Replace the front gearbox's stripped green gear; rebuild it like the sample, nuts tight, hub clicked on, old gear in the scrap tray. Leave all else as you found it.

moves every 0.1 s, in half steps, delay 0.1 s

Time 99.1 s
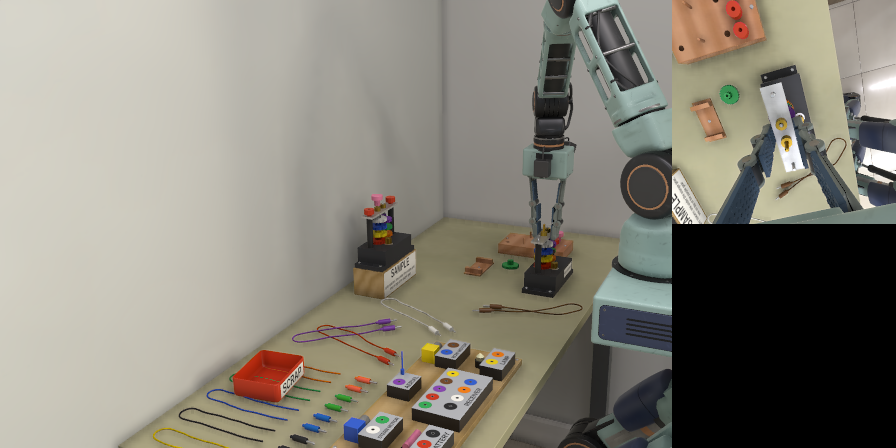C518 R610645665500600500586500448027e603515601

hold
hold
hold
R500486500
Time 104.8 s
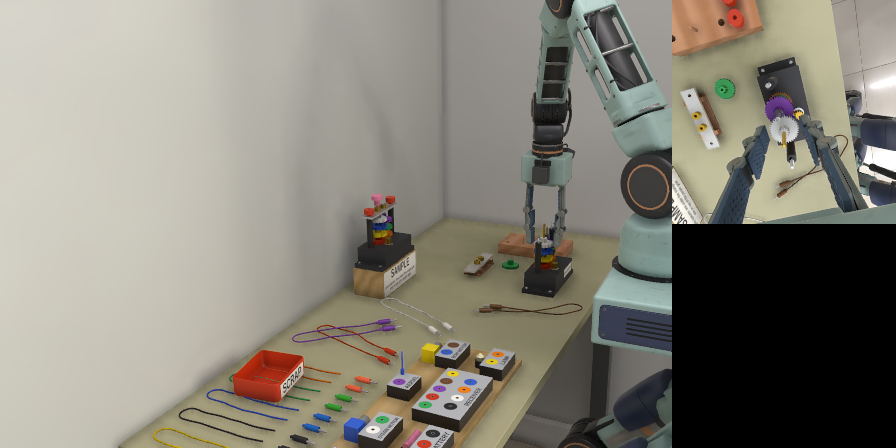C518 R609648662500600500586500448046e602515601

hold
hold
hold
hold
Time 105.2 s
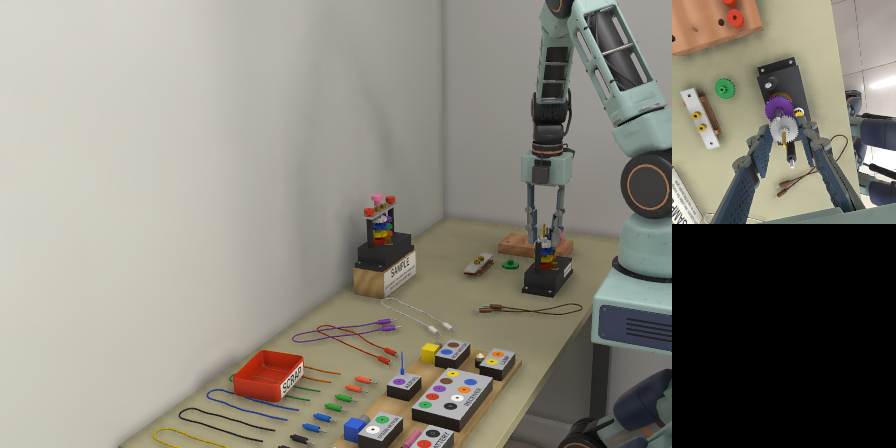C518 R609648662500600500586500448036e602515601

hold
hold
R500486500
R500468500
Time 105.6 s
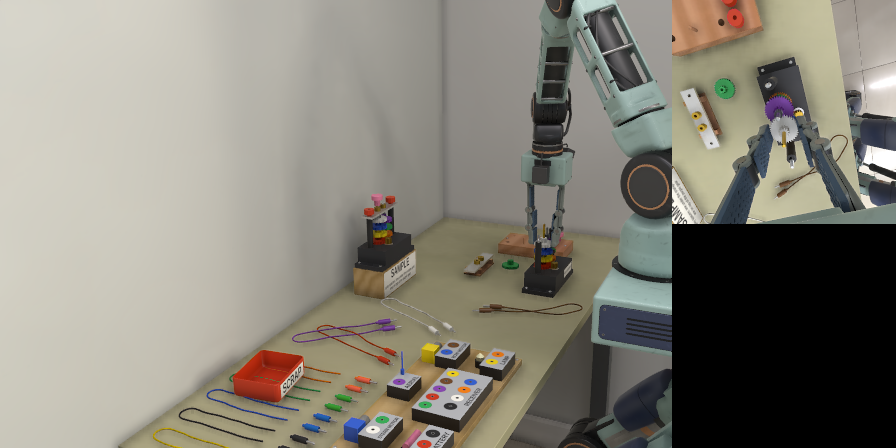C518 R609648662500600500586500448035e602515601

R500446500
R500434500
R498440498
R492456497
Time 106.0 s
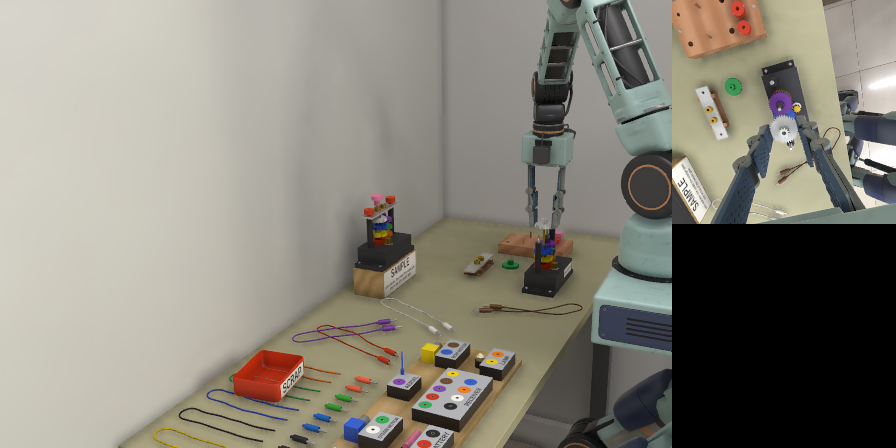C518 R609636662500600500586500448035e605511594

R470476495
R449496491
R429520486
R419540485
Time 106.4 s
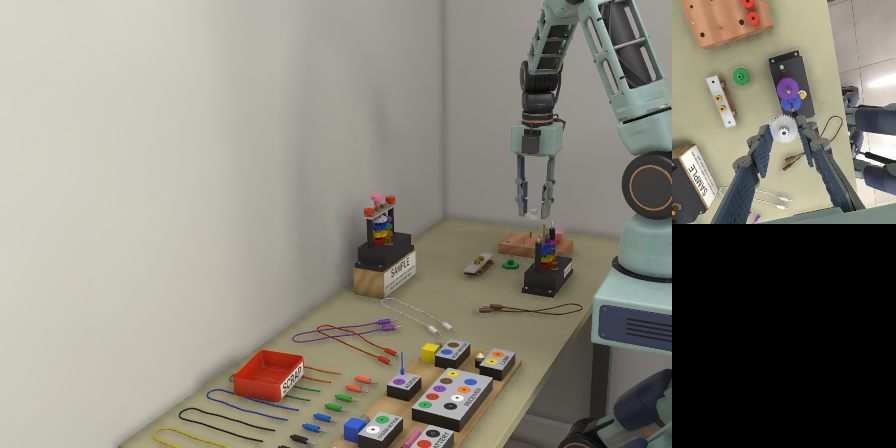C518 R601632661500600500585500448035e604509590

R423560485
R433574489
R449584491
R459590493
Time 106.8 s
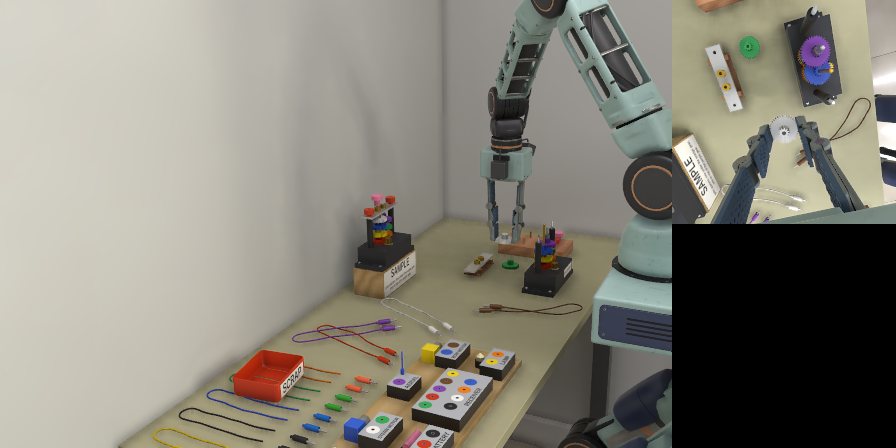C518 R585646658501600499586499448035e595514593

R473590493
R484586497
R492568499
R496550499
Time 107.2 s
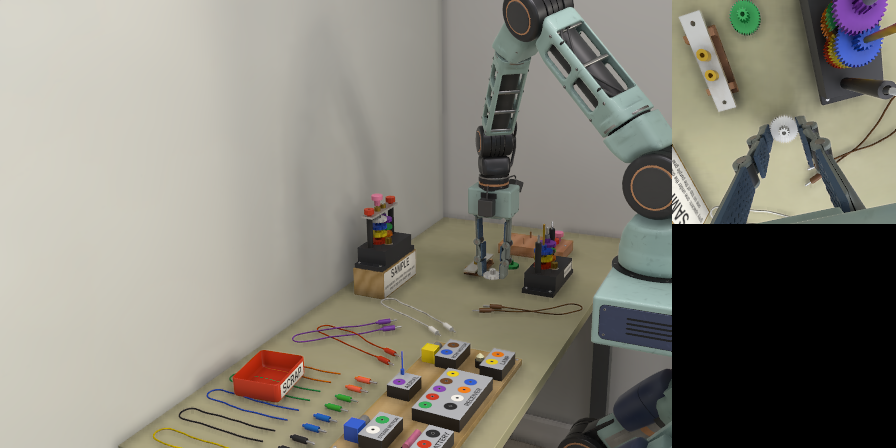C518 R580665657501600499586499448035e587524602

R500532500
R500522500
hold
hold
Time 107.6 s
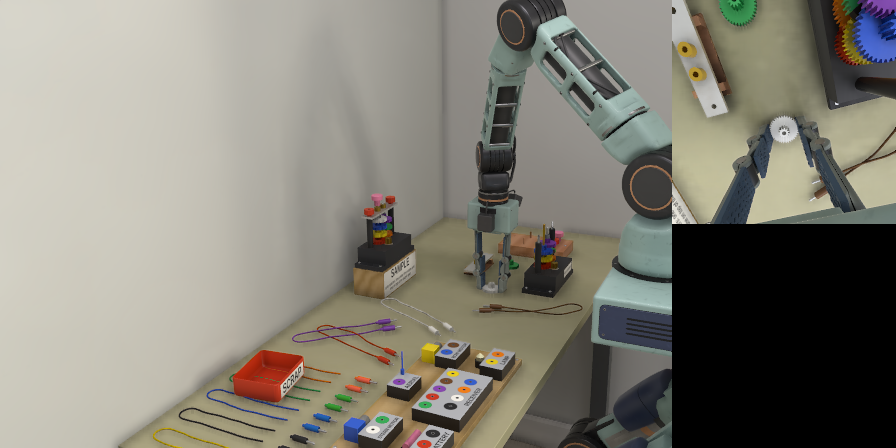C518 R580671657500600500585500448035e585529607

R500500500
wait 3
R500500500500500500510
hold
hold
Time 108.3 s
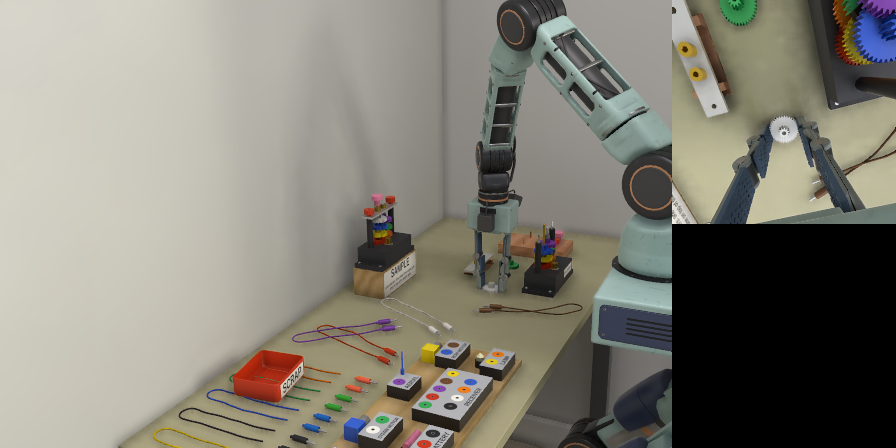C518 R580671657500600500586500448039e585529607

hold
hold
R500488500
R502470500
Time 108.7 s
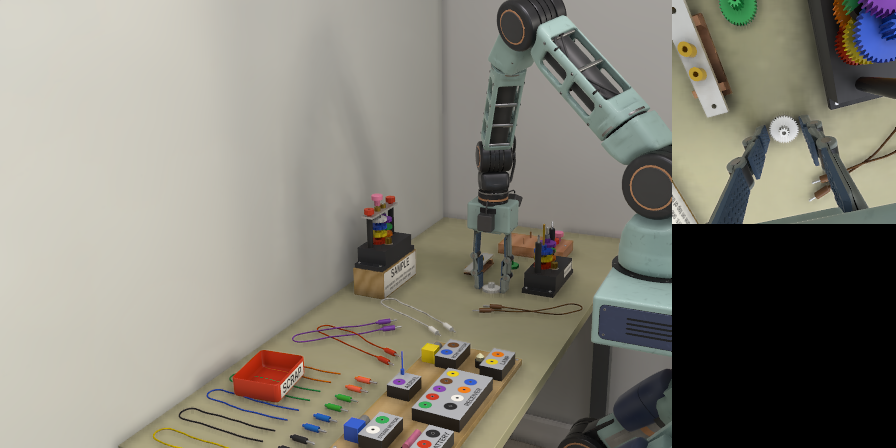C518 R580671657500600500586500448046e585529607

R504442501
R508420501
R515402505
R527402509
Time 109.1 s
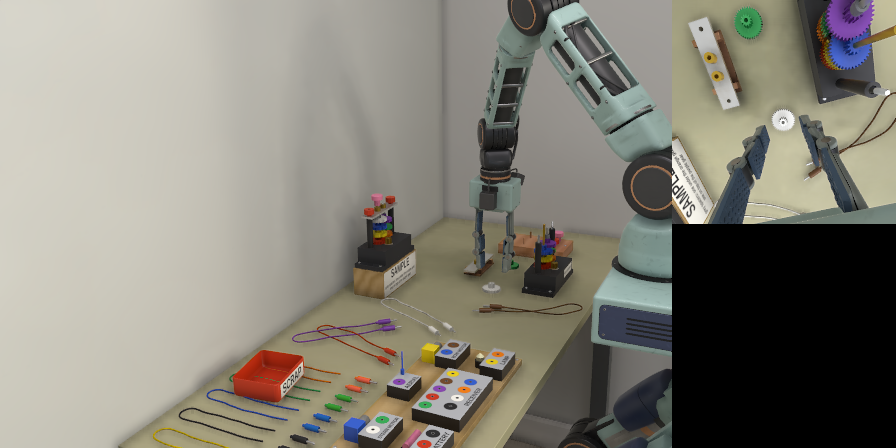C518 R581657657500600500586500448046e588522600

R537404512
R548406516
R561420520
R573432526
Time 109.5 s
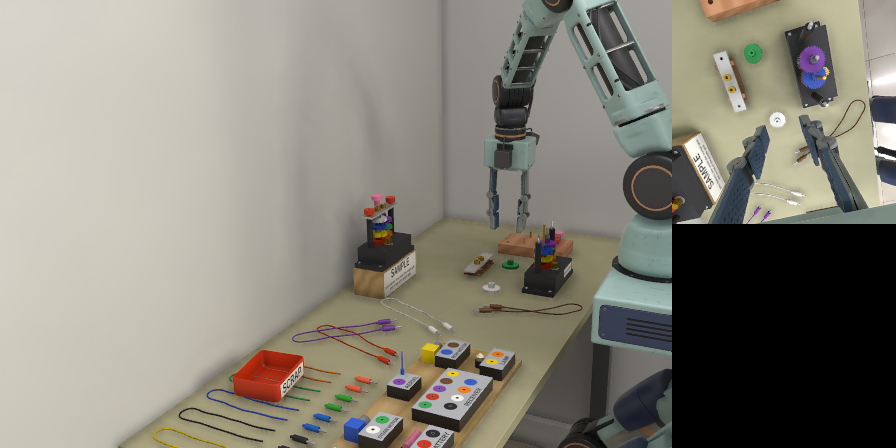C518 R590636660500600500586500448046e598512591

R575460527
R571490524
R563528523
R550560518
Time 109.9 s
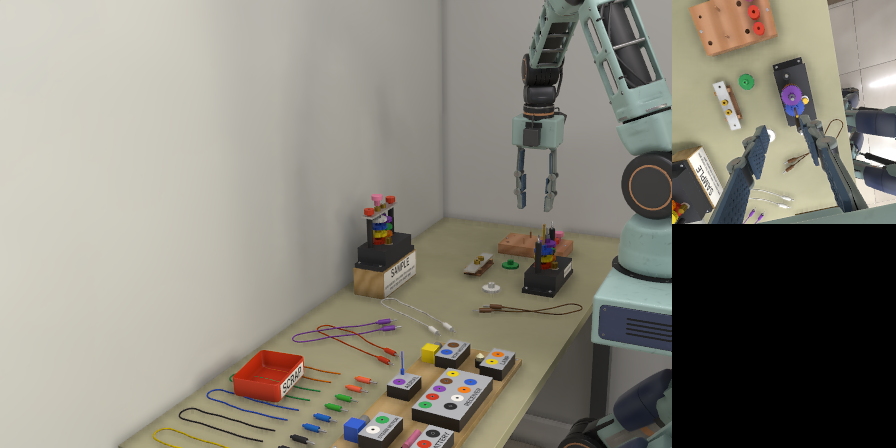C518 R606629665499600500586500448046e605510591

R531578511
R517582507
R508566503
R502548500
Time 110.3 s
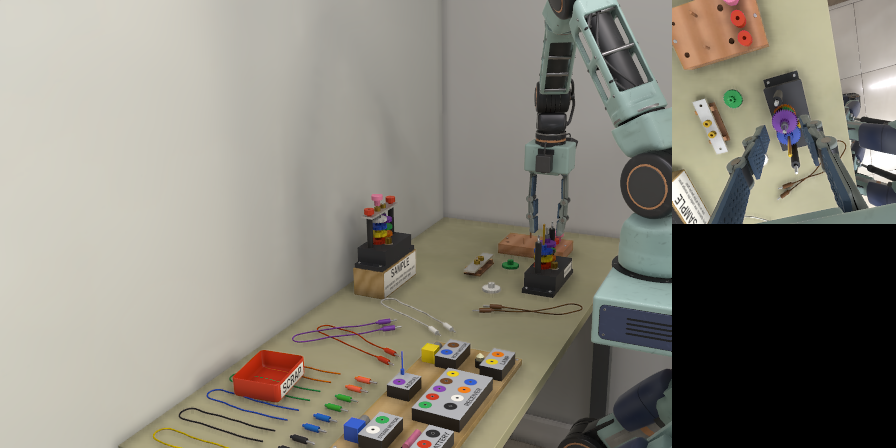C518 R612646668500600499586500448046e603516602

R500522498
hold
hold
R498500502502500500480
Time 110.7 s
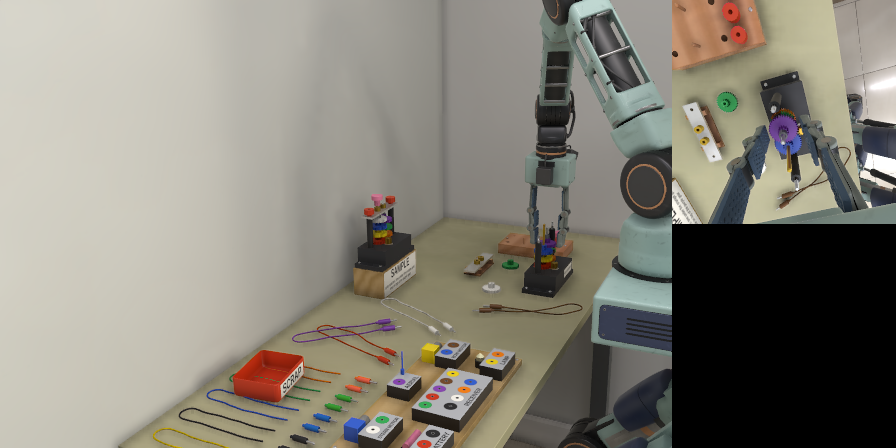C518 R612650667500600500586500448046e603518606

hold
R500500500
hold
hold
hold
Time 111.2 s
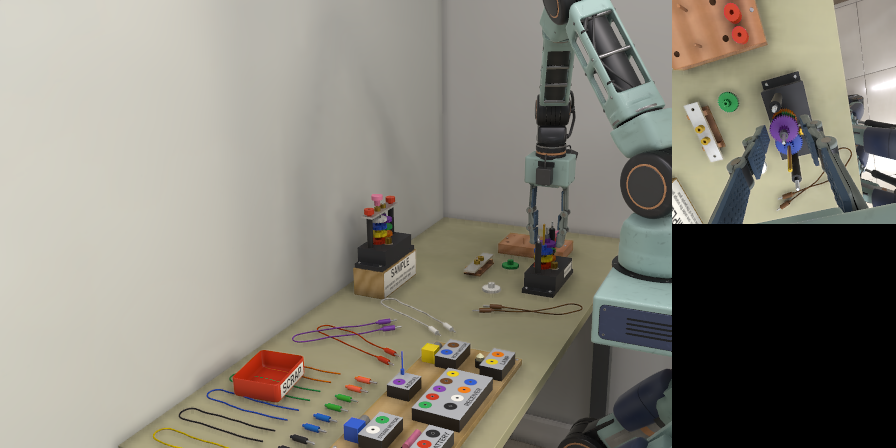C518 R612650667500600500586500448045e603518605

hold
hold
hold
hold
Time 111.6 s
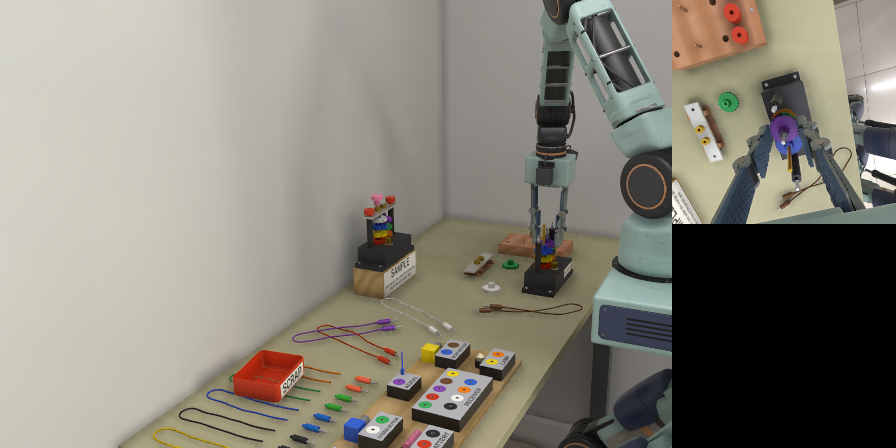C518 R612650667500600500586500448036e603518605

hold
hold
R500484500
R500464500
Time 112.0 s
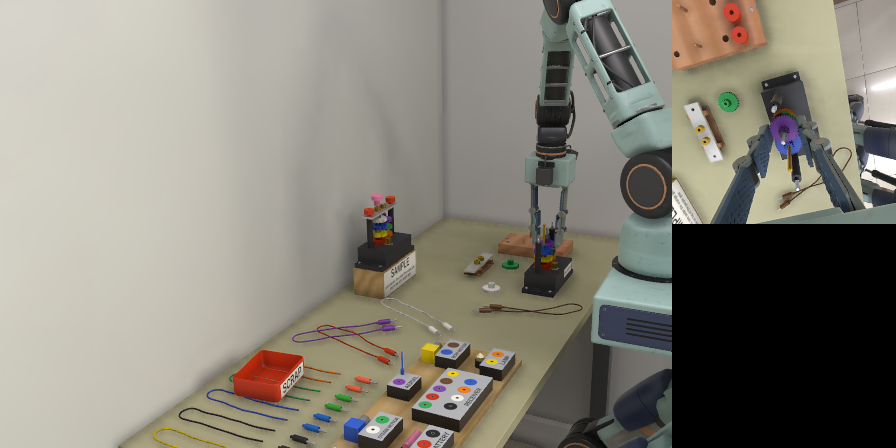C518 R612650667500600500586500448035e603518605

R500440500
R500428500
R494426499
R488436498
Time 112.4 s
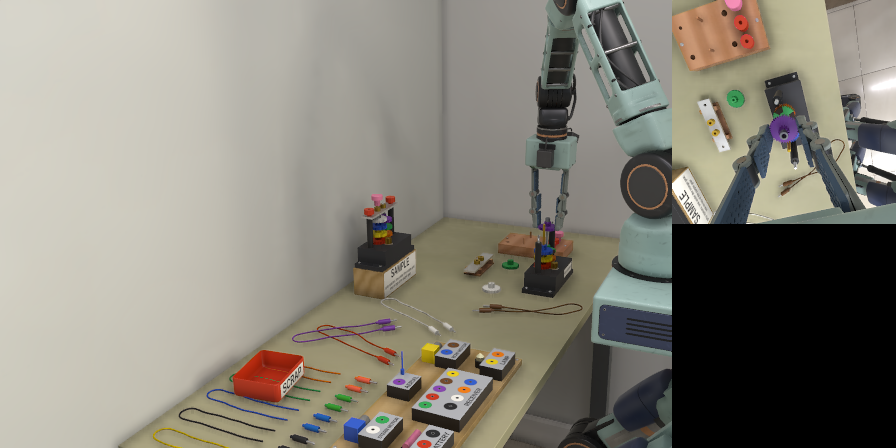C518 R612639668500600501586501448035e605513599

R472460497
R460482499
R443512499
R434536497
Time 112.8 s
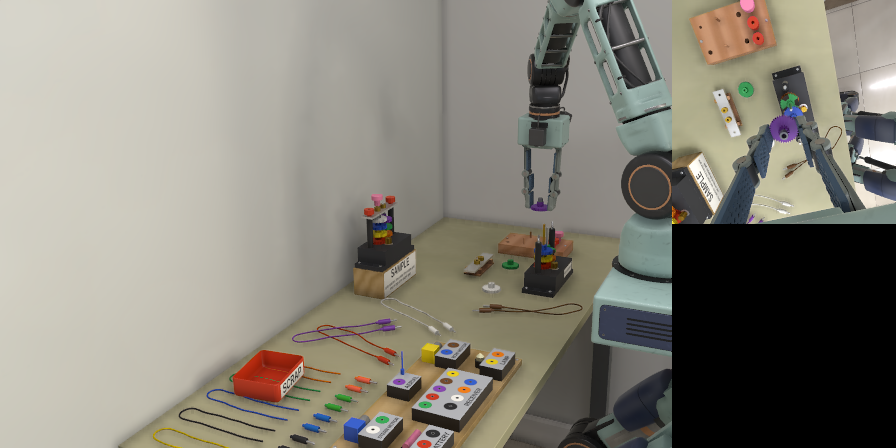C518 R606629667500600500585500448035e605511593

R431564499
R440580498
R452592498
R462596498
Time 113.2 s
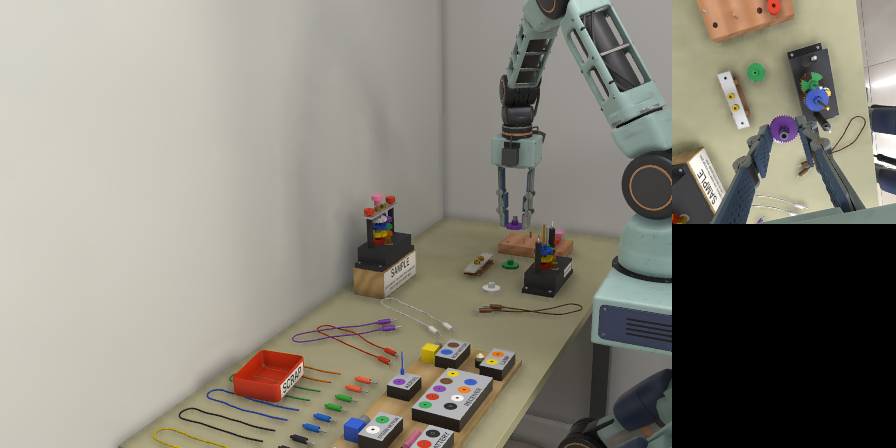C518 R592641667500600500586500448035e596516598

R474596500
R484590499
R492576499
R498556500
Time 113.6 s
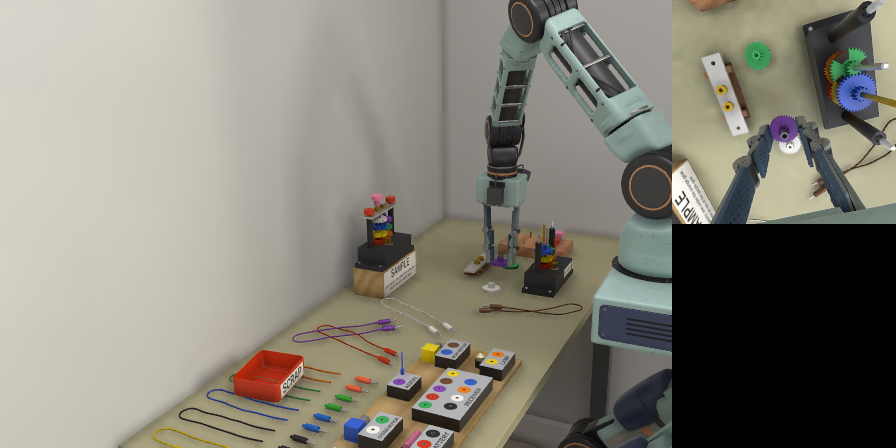C518 R586662666500600500585500448035e589526608

R500536500
R500520500
R500510500
hold
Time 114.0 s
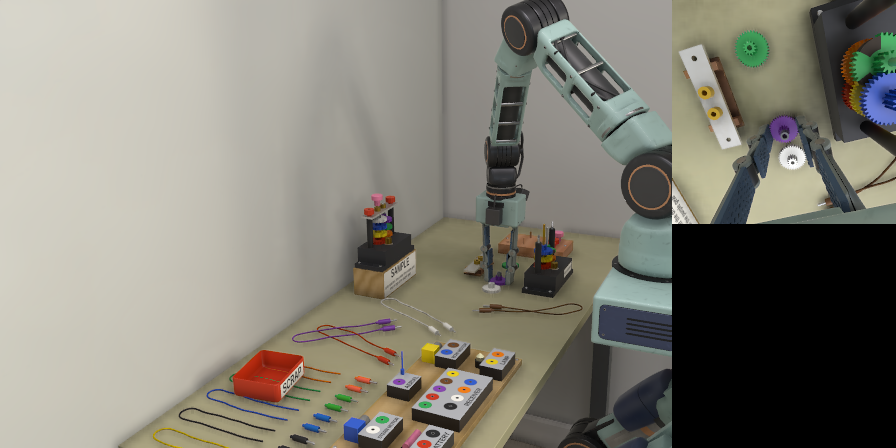C518 R586671666500600500585500448035e588531612

hold
R500500500
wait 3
R500500500500500500510
hold
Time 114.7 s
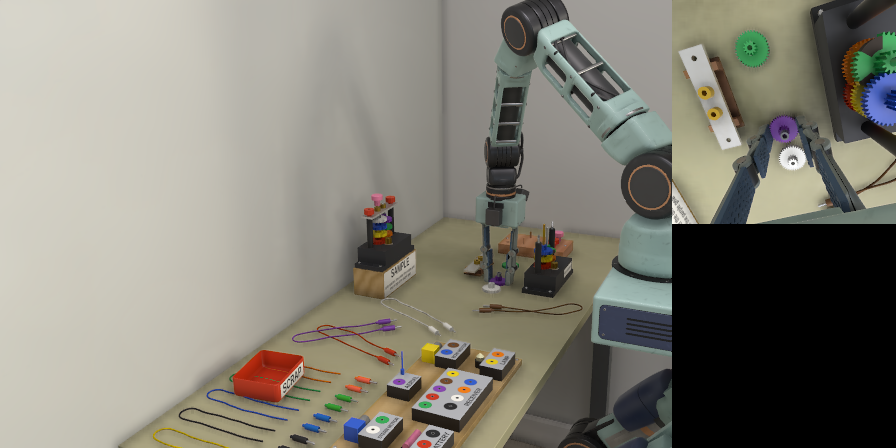C518 R585671666500600500586500448035e588531612

hold
hold
R500496500
R500482500
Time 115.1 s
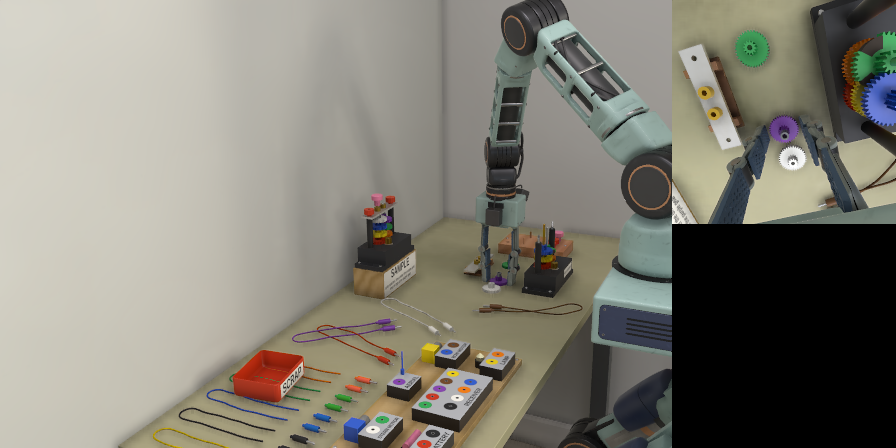C518 R585671666500600500586500448046e588531612

R502460498
R506436499
R511416498
R517406497498500500500
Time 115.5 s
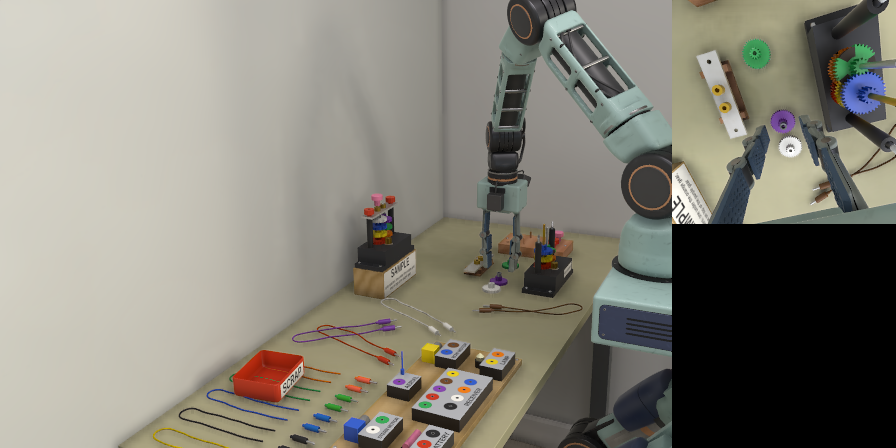C518 R586661666500600501586501448046e590526608

R523402496
R529406495
R536406494
R544410491
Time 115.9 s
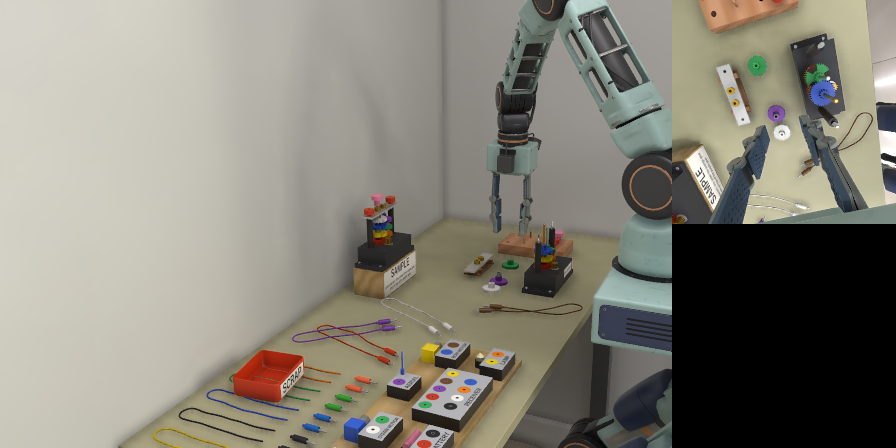C518 R592639665499600500586501448046e596516597

R548424492
R548448492
R544480491
R540516492
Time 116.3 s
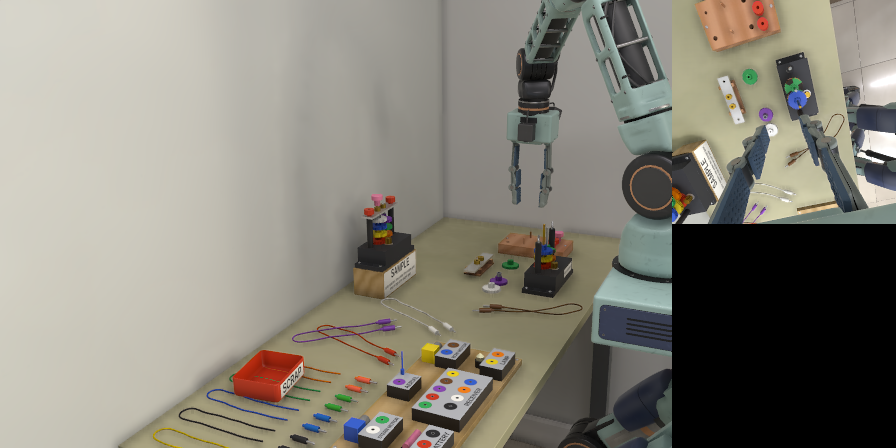C518 R602625663499600500586501448046e605509589

R531548497
R521578497
R512590498
R506586499
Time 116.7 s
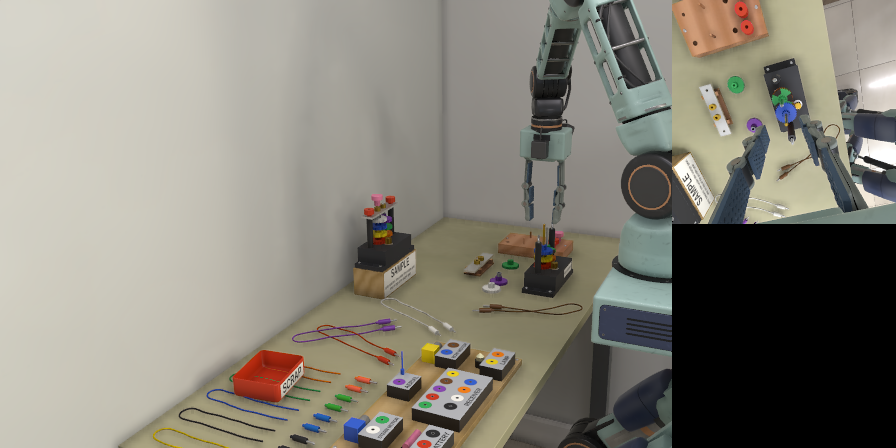C518 R608638662500600499586500448046e605510593

R504570501
R500552500
R498530500
R500512500
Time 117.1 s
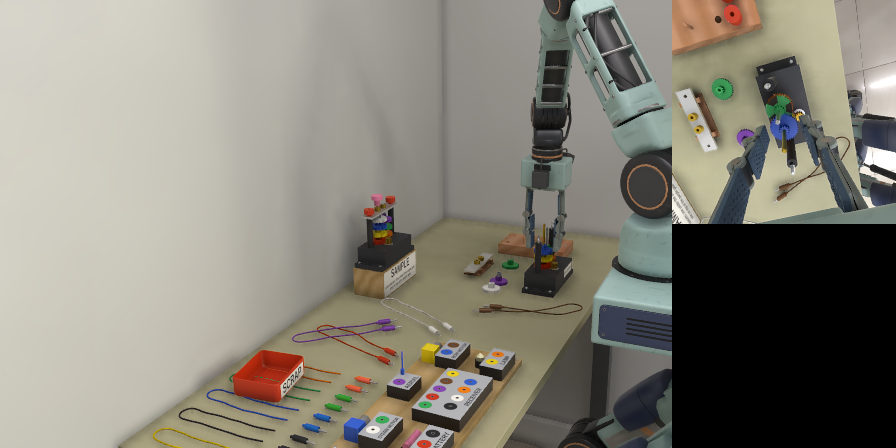C518 R609651662500600499586500448046e602516602

hold
hold
R500500500500500500480
hold
hold
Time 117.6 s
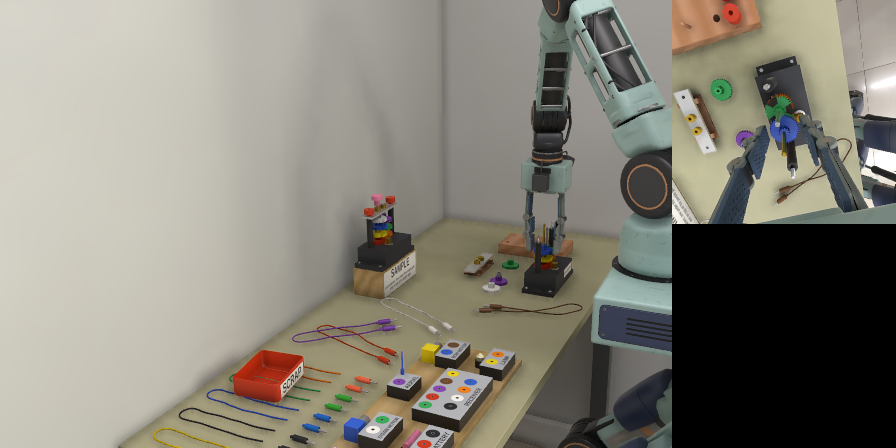C518 R609652662500600500586500448043e602517603

hold
hold
hold
hold
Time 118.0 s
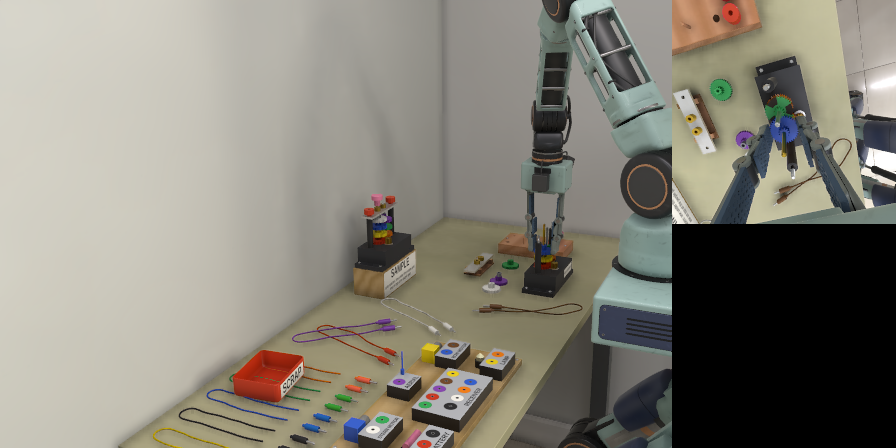C518 R609652662500600500586500448036e602517603

hold
R500484500
R500464500
R500438500
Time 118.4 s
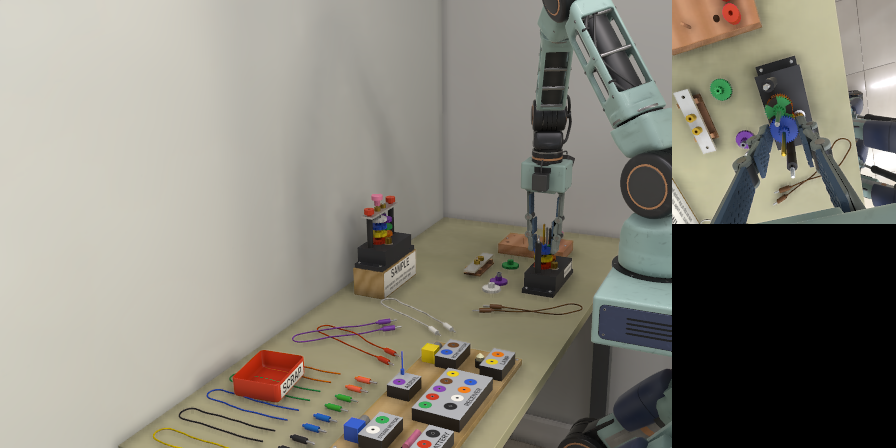C518 R609651662500600500586500448035e602517603

R500420500
R498412500
R493414503
R484442513
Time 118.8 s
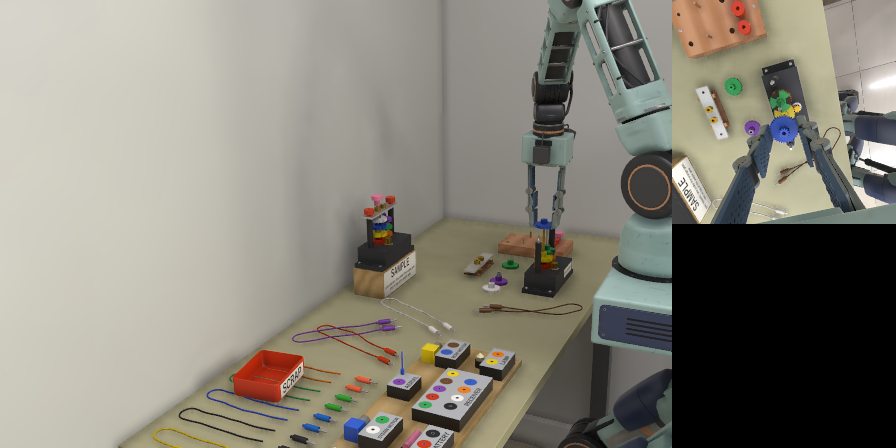C518 R608635662500600500586500448035e606510593

R474474522
R460512532
R451544538
R455570539
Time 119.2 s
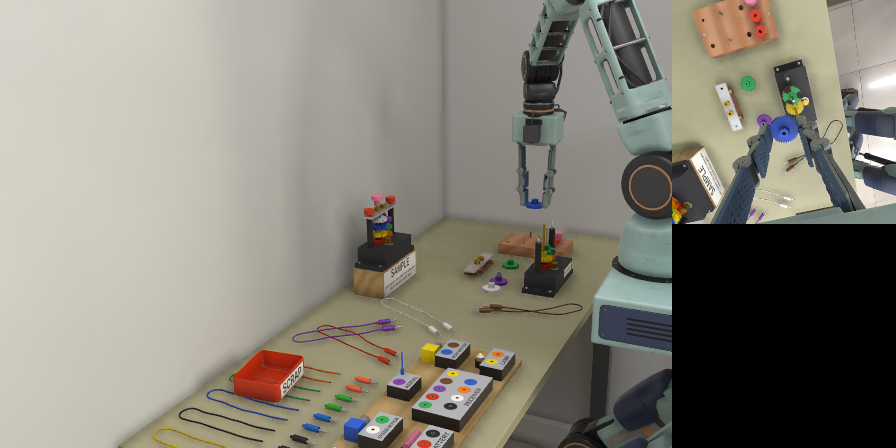C518 R603628667500600499586500448035e604511593

R462586534502500500500
R469596525
R475598518
R484598513
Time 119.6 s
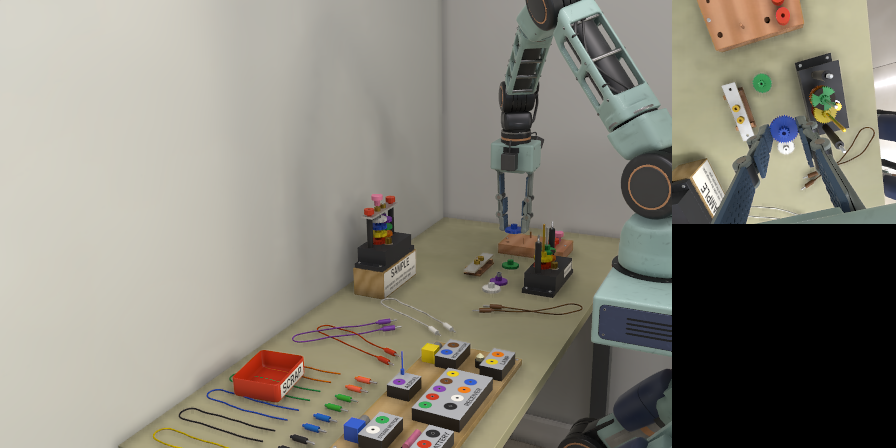C518 R594646674501600499586499448035e595521605

R488596510
R495576505
R500554502
R500534500
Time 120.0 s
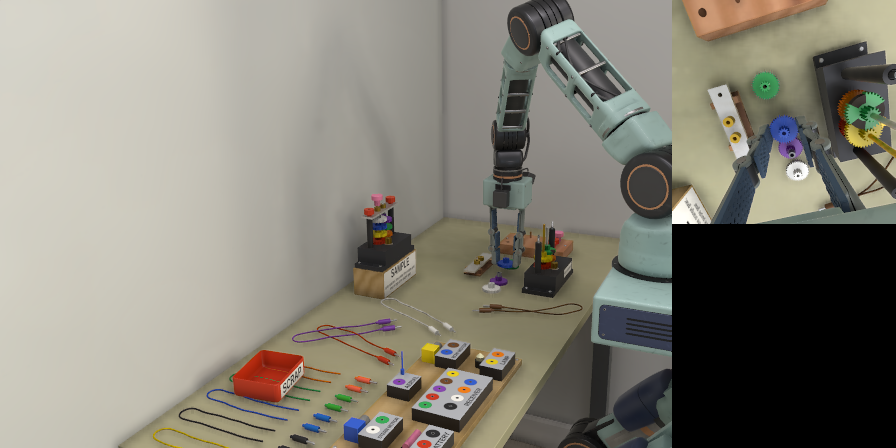C518 R591666676501600499586499448035e591532615

R500522500
R500508500
R500504500
hold
